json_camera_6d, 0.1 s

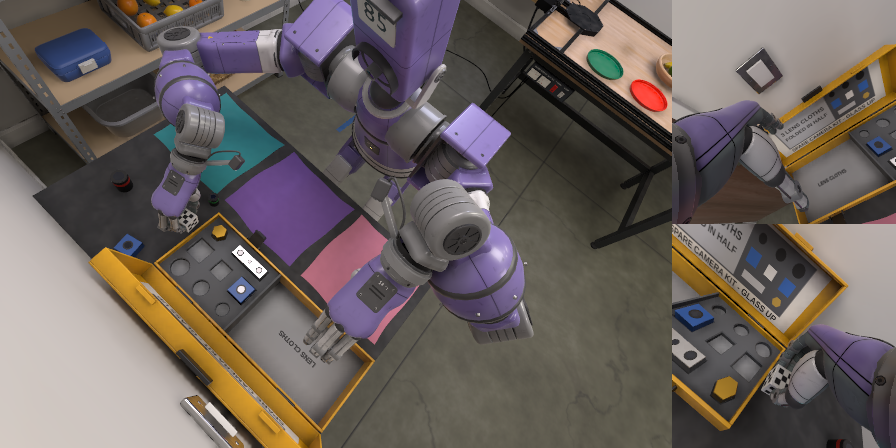R -328 -12 760, -22 41 89, -50 74 -46, 29, tips 15 23 124, 24 67 126, 6 67 125, -10 42 56. L 5 129 517, -21 41 89, 64 -63 44, 96, tips 15 12 123, 21 -106 124, 4 -106 125, -13 -107 122. Base. Camera 1663, 21 -40 -89
{"right": {"position": [-0.328, -0.012, 0.760], "rotation": [0.842, 0.538, -0.041, -0.495, 0.739, -0.457], "gripper": 0.029, "thumb": [0.015, 0.023, 0.124], "index": [0.024, 0.067, 0.126], "middle": [0.006, 0.067, 0.125], "ring": [-0.010, 0.042, 0.056]}, "left": {"position": [0.005, 0.129, 0.517], "rotation": [-0.734, -0.666, 0.129, 0.645, -0.625, 0.440], "gripper": 0.096, "thumb": [0.015, 0.012, 0.123], "index": [0.021, -0.106, 0.124], "middle": [0.004, -0.106, 0.125], "ring": [-0.013, -0.107, 0.122]}, "base": [0.000, 0.000, 0.000]}

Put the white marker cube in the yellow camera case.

{"right": {"position": [-0.305, 0.013, 0.753], "rotation": [0.808, 0.585, -0.071, -0.549, 0.702, -0.453], "gripper": 0.014, "thumb": [0.017, 0.041, 0.120], "index": [0.023, 0.058, 0.123], "middle": [0.006, 0.059, 0.122], "ring": [-0.010, 0.042, 0.056]}, "left": {"position": [0.005, 0.129, 0.517], "rotation": [-0.734, -0.667, 0.128, 0.645, -0.625, 0.440], "gripper": 0.096, "thumb": [0.015, 0.012, 0.123], "index": [0.021, -0.106, 0.124], "middle": [0.004, -0.106, 0.125], "ring": [-0.013, -0.107, 0.122]}, "base": [0.000, 0.000, 0.000]}
